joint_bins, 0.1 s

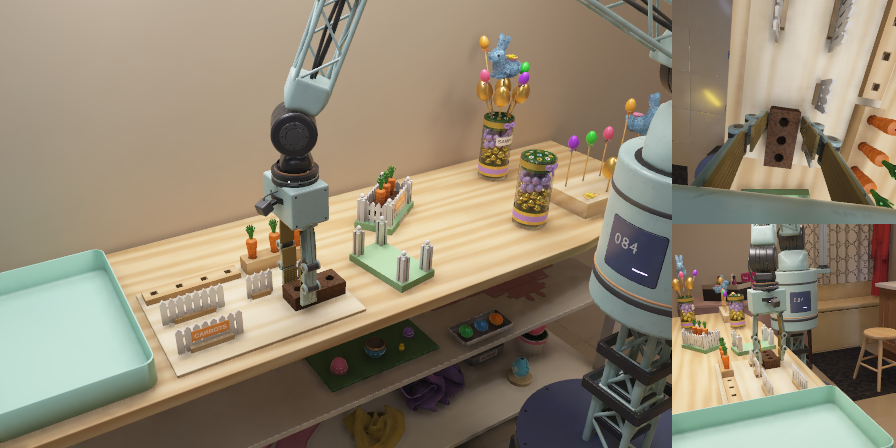R joints 25 55 104 0 21 -27, 726 -331 811, 0 -1 -100, 3 -100 1, 67. Torso joints 203. Base. Camera 1193 645 1543, -43 -76 -48, -87 50 0

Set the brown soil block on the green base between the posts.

128 128 128 128 128 128 76 128 128 128 128
